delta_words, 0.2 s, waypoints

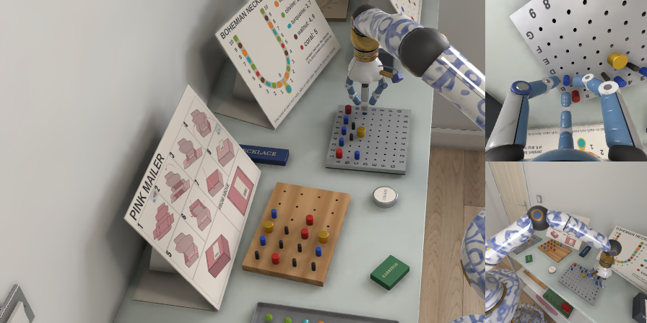R 207 1145 1448, 0 100 1, -93 1 -36, 25, tips 0 -21 146, 18 10 146, -17 10 146. Camera 2017, -7 67 74, 100 10 0

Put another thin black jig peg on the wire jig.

R left 6 up 22 near 14 tipaway 0 open 1t500499500i501501500m499501500
